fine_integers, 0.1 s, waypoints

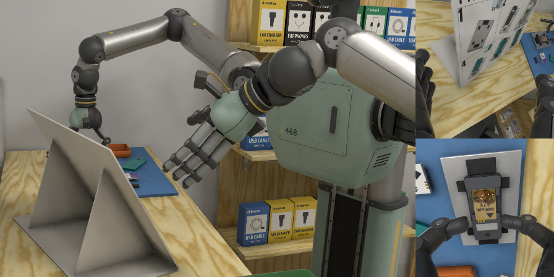R 379 -604 75, 0 1 -100, 92 -40 0, 35, tips 0 -27 129, 23 101 130, 0 25 131, -23 101 131. L 523 28 269, 26 -74 -63, -67 -60 43, 126, tips 0 76 145, 23 -74 147, 0 -74 147, -23 -74 147. Base. Camera 1088 706 493, -65 -72 -23, -75 66 5
37923,-60399,7527,-26222,-17131,-129,3459,0,-2730,12881,2303,10144,13029,0,2499,13052,-2303,10065,13096,52317,2773,26905,22219,-7506,6921,12610,0,7575,14485,2303,-7409,14653,0,-7409,14653,-2303,-7409,14653,0,0,0

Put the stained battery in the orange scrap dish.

37896,-60402,5398,-26255,-17168,-116,3475,0,-2766,12864,2303,10294,12884,0,2539,13046,-2303,10328,12837,52352,2769,26882,22213,-7505,6933,12610,0,7576,14485,2303,-7410,14652,0,-7410,14652,-2303,-7410,14652,3,22,2
